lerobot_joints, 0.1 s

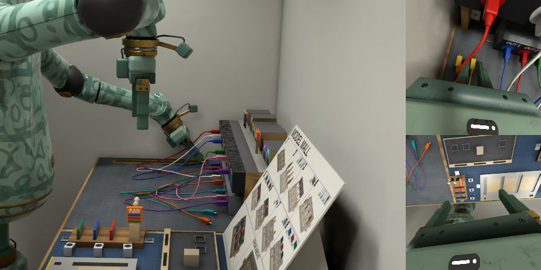R joints 114 49 -98 133 -108 105 -131, 325 -177 299, 0 0 -100, 0 -100 0, 110. L joints 34 51 -35 59 85 -42 -11, 575 508 27, 64 -8 -76, -14 -99 -1, 19. Torso joints 414. Base. Camera 222 -1349 539, 19 96 -23, 98 -18 3
{"right_j1.pos": 114.4, "right_j2.pos": 49.1, "right_j3.pos": -98.2, "right_j4.pos": 132.8, "right_j5.pos": -108.0, "right_j6.pos": 104.5, "right_j7.pos": -130.7, "right_grip.pos": 100, "left_j1.pos": 34.1, "left_j2.pos": 51.0, "left_j3.pos": -34.9, "left_j4.pos": 58.9, "left_j5.pos": 85.4, "left_j6.pos": -42.2, "left_j7.pos": -11.5, "left_grip.pos": 17, "t1.pos": 414.1, "forward.pos": 0.0, "left.pos": 0.0, "turn_left.pos": 0.0}

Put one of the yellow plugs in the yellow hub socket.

{"right_j1.pos": 114.3, "right_j2.pos": 49.1, "right_j3.pos": -98.2, "right_j4.pos": 132.8, "right_j5.pos": -108.0, "right_j6.pos": 104.5, "right_j7.pos": -130.7, "right_grip.pos": 100, "left_j1.pos": 34.6, "left_j2.pos": 49.2, "left_j3.pos": -34.5, "left_j4.pos": 55.4, "left_j5.pos": 86.4, "left_j6.pos": -41.4, "left_j7.pos": -15.1, "left_grip.pos": 17, "t1.pos": 414.1, "forward.pos": 0.1, "left.pos": 0.0, "turn_left.pos": 0.0}
